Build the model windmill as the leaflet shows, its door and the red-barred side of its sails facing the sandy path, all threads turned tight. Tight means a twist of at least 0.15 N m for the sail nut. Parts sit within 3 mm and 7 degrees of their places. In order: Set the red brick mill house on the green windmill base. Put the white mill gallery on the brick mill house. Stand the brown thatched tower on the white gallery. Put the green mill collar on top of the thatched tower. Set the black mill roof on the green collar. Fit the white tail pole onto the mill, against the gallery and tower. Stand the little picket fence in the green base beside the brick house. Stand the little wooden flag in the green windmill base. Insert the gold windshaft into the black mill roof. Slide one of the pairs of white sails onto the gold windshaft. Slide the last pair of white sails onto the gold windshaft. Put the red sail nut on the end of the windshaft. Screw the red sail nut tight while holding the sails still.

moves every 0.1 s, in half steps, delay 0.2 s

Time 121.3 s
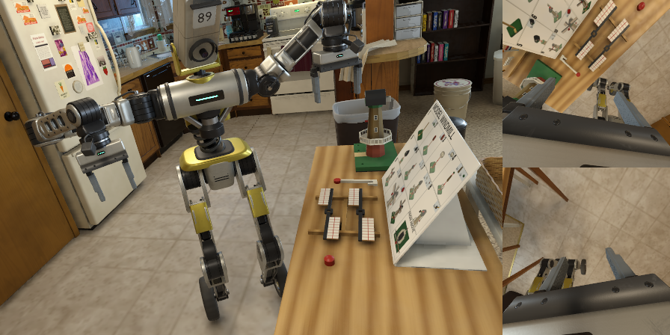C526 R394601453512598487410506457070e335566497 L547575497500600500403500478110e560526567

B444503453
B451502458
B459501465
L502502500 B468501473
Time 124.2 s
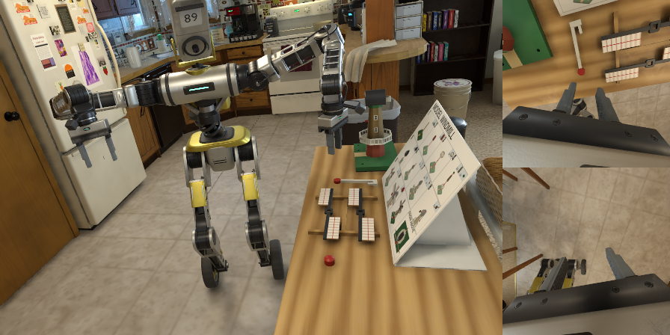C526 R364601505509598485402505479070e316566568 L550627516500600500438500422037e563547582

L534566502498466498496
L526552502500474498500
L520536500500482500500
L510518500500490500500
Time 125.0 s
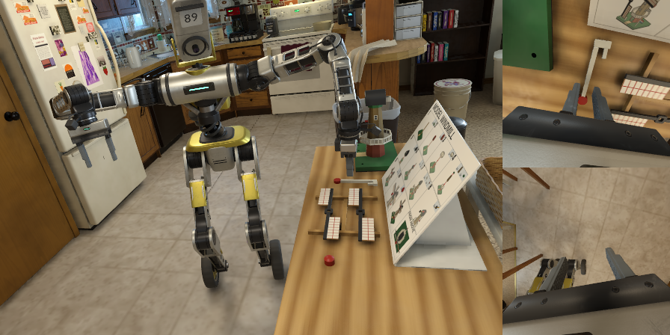C526 R364601505509598485402505479070e316566568 L561647516500600500470500405024e564554577

L500518500
L500534498498502500500
L500540498
L500534500
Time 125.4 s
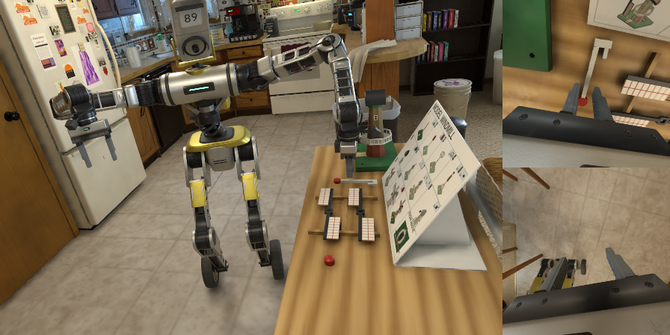C526 R364601505509598485402505479070e316566568 L561649516500600500469500405024e564554577

L500520500
L500508500
hold
hold
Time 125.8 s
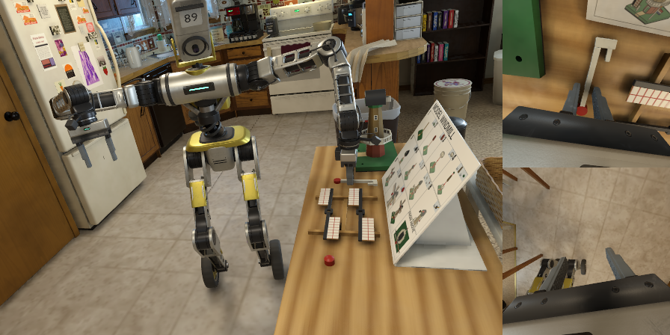C526 R364601505509598485402505479070e316566568 L561656516500600500469500405024e563557573

L500500500500500500476
hold
hold
hold
hold
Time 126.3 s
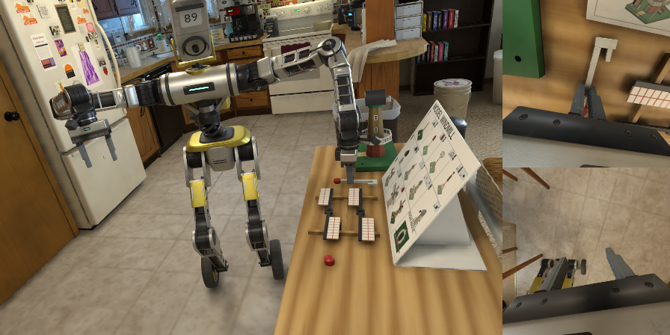C526 R364601505509598485402505479070e316566568 L561656516500600500469500405008e563557573

hold
L500480502
L500460508
L500456524
L500462536
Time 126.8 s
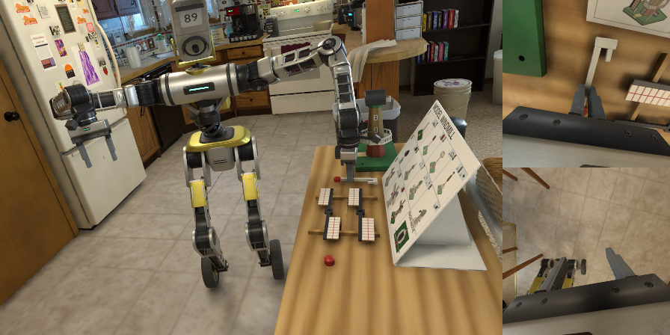C526 R364601505509598485402505479070e316566568 L561653516500600499469499405008e563556574

L498464540e509492554
L497460546e492450536
L499454554e480420532
L501448562e474418540
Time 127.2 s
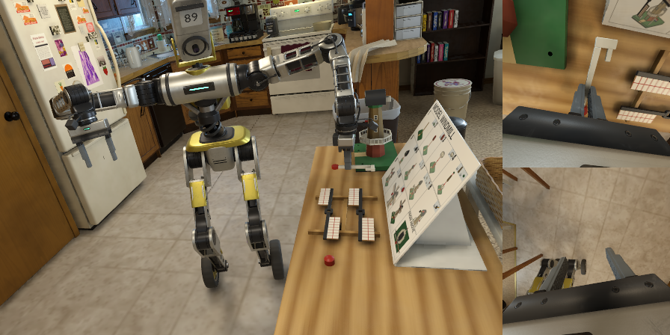C526 R364601505509598485402505479070e316566568 L561646523500600499469499405008e566556586

L501442572e467418552
L501438580e459422562
L499434582e455430573
L499434582e451440577
